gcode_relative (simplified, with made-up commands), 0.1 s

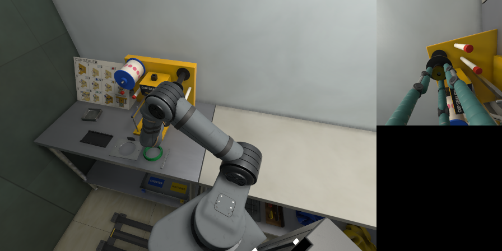R 636 -160 285, 70 -71 0, -34 -34 -88, 36. Base. Head -31 48. Camera 7 128 806, 57 -34 -75, -51 -86 0

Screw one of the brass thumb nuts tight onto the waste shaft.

G91 G1 X0.0 Y0.0 Z0.0 A5.7 B-5.7 C-0.4 S24.1
